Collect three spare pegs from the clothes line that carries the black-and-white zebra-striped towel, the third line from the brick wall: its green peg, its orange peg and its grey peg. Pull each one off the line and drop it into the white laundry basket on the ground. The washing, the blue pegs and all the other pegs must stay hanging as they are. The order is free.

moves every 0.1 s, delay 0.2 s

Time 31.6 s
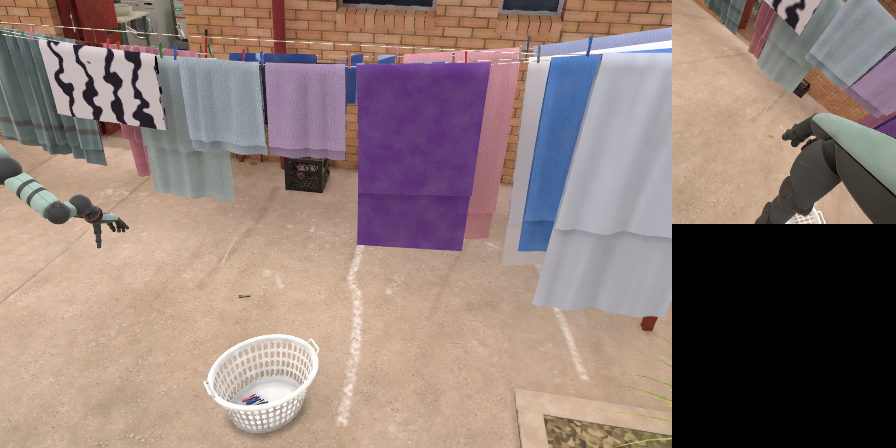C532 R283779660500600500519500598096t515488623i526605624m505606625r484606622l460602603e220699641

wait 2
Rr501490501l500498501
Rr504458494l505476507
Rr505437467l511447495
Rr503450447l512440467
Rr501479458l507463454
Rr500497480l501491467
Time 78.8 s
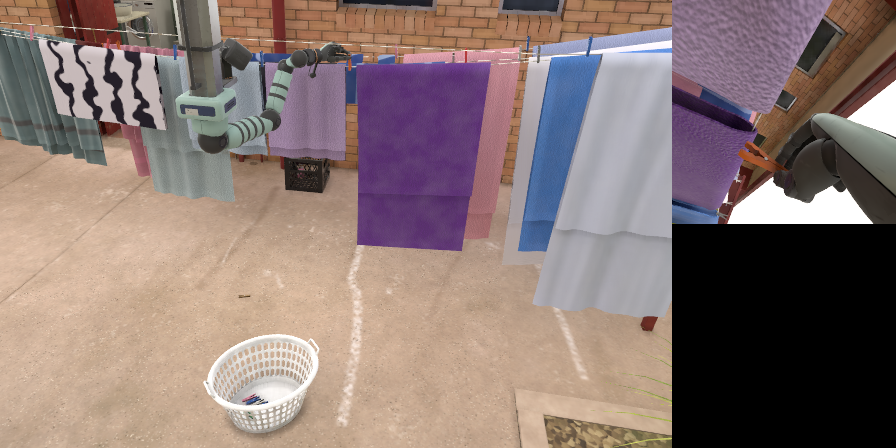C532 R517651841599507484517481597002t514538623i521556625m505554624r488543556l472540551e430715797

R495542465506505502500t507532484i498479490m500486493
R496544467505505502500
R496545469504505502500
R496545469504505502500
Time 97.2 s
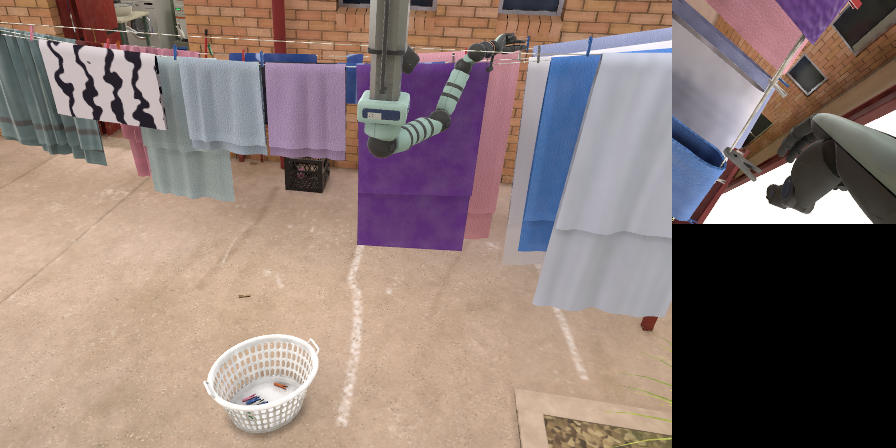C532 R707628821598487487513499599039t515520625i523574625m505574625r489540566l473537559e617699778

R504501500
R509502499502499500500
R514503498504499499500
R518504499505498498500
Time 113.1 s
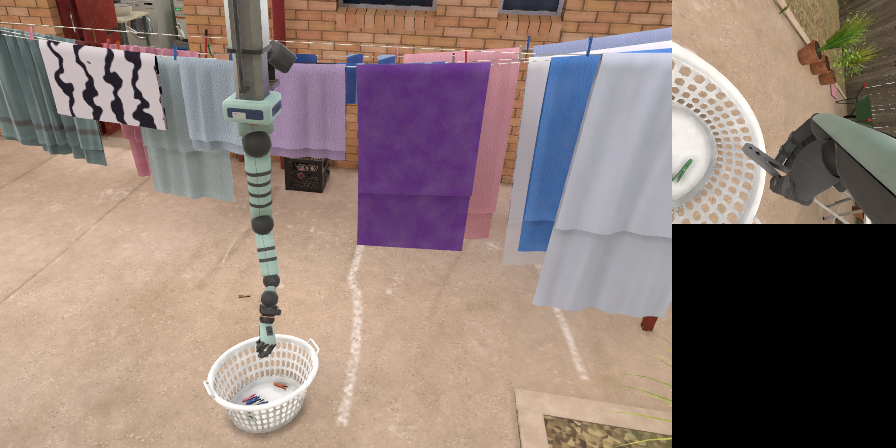C532 R426912640447584487554521419014t515530625i522559625m505560626r488543556l472541550e426793712

Rt500492499i501514500m500513499r500499505l500499504
Rt500488499i501513500m500514499r500499505l500499504
Rt500488500i501511500m500511500r500499505l500499504
Rt500490501i501508501m500508501r500499504l500499504
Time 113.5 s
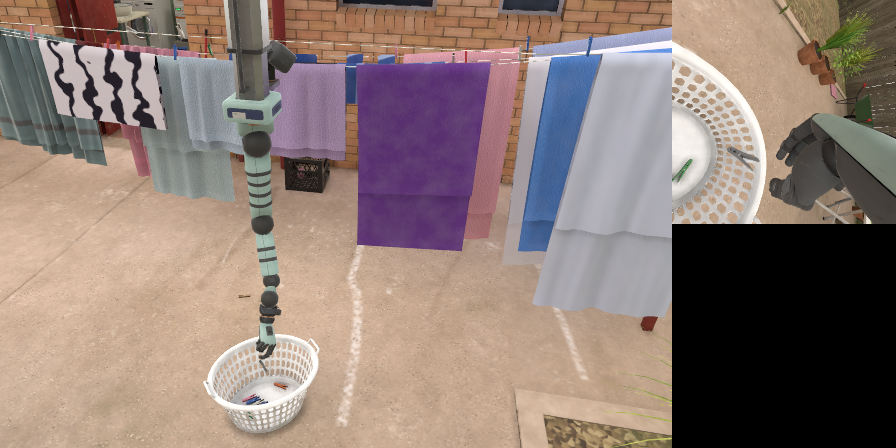C532 R426912640447584487554521419034t515523624i523572625m505572624r488542561l472539555e426793712

Ri500505500r500499503l500499503
Ri500502500r500499502l500499502
hold
hold
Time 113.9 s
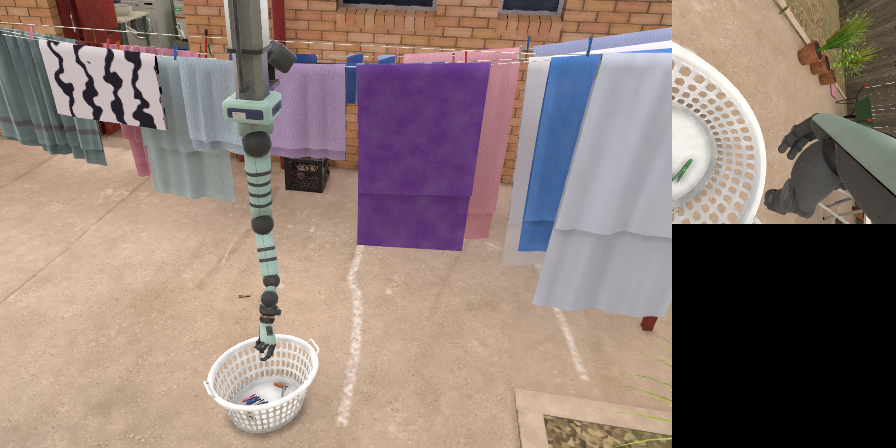C532 R426912640447584487554521419052t515513625i524580625m505580625r489540565l473538559e426793712

R500498500
R500495499
R500491498499501499500
R500486497498502499500
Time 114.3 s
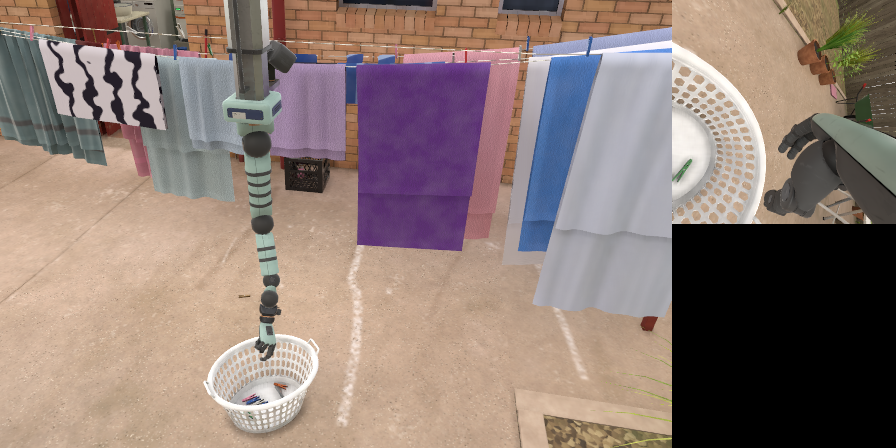C532 R426911640447584487554521419052t515513625i524580625m505580625r489540566l473538559e426793713

R500479497498502499500
R501473496497502498500
R500472497497502498500
R499475499497502498500
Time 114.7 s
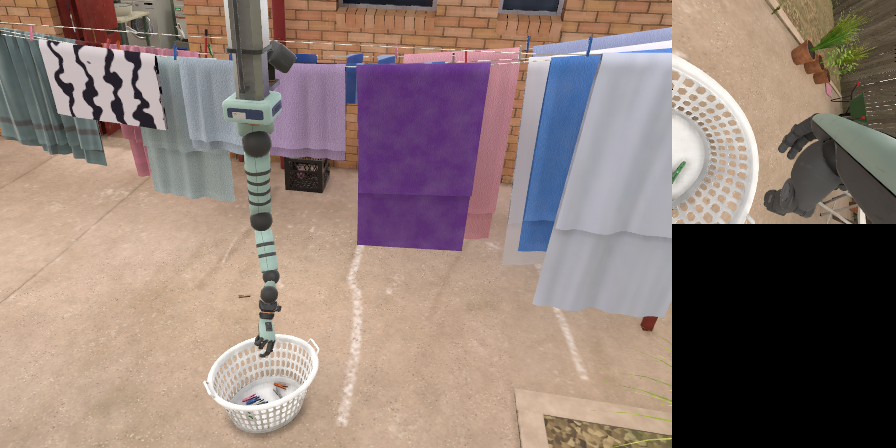C532 R426902638449585486552517416052t515513625i524580625m505580625r489540566l473538559e423792722

R499480500497501498500
R499486502497500499500
R499492503497500499500
hold
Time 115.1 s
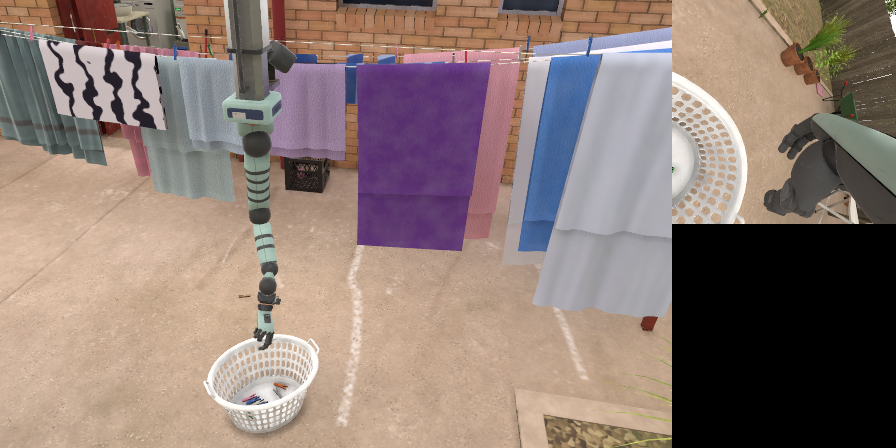C532 R426893638451586483551512415052t515513625i524580625m505580625r489540566l473538559e421791730

hold
hold
hold
hold
